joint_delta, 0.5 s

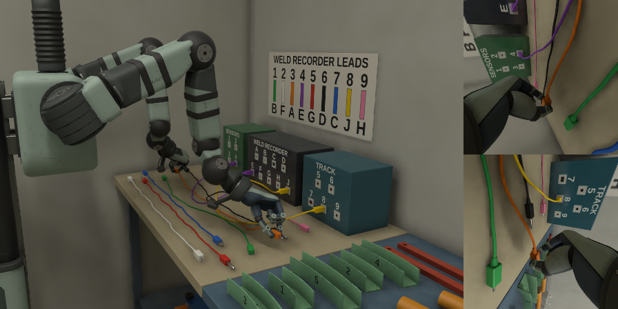R joints 120 -3 6 119 47 35 2, 484 -324 44, 5 -66 -75, 100 7 0, 2, tips 12 28 104, 13 50 105, 5 37 60, -8 34 54. L joints 119 -6 7 122 50 33 10, 463 316 37, 1 66 -75, -100 2 1, 3, tips 12 -28 104, 13 -49 106, 5 -37 60, -9 -34 54. Torso joints 765. Base. Camera -24 -1123 466, 43 87 -24, 90 -44 0

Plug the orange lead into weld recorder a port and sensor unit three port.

R653428625654505516481498t501507498i501493498m500500496r500500496 L593586435527266594106497t501492498i501507498m500500497r500500497 B500500500
